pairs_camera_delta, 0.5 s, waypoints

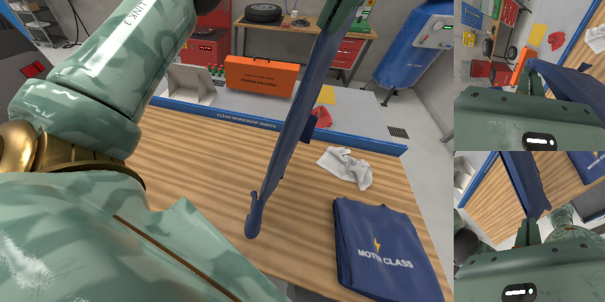R 116 -147 195, -2 39 92, 73 64 -25, 3. L 303 -386 459, 38 -17 91, -2 98 19, 4. Base. Head 43 49. Camera 1610, 0 -66 -75

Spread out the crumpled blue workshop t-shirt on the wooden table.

R: position x=+0 y=+0 z=-1 rotation rx=-0.1 ry=-0.1 rz=+0.1 grip=-3 | L: position x=+0 y=+0 z=+0 rotation rx=+0.2 ry=+0.0 rz=+0.0 grip=-2 | base forward=-10 left=+23 turn_left=+0.0
